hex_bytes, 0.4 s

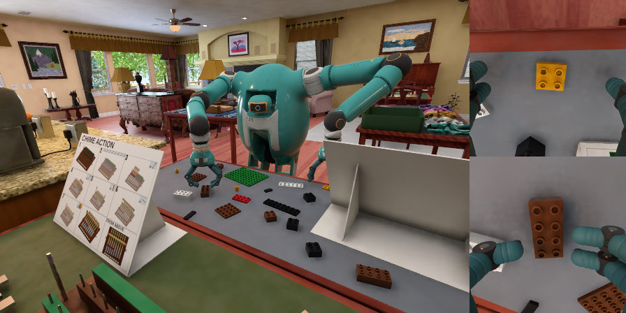R -129 403 812, 0 100 0, 100 0 4, 42, tips 0 -30 130, 12 29 131, -12 29 131. L 345 407 827, -1 100 1, 78 1 -63, 115, tips 0 67 146, 12 -65 147, -12 -65 147. Base. Camera 436, -1 33 94, 100 4 0

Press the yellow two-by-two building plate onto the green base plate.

800800800800800800AB78008008008008008008008008008008008008008008004C28007AD8058008AB8048008AB804800800800
